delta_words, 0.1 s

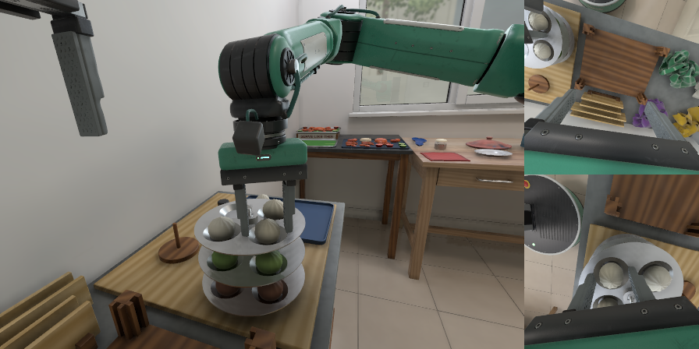R -3 180 317, 1 100 0, -100 1 -6, 52. L -157 12 144, 0 100 0, -27 0 -96, 110. Base. Camera 1164, -2 31 95, 100 5 0

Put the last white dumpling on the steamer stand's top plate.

R up 2 L tipaway 0 B500500500
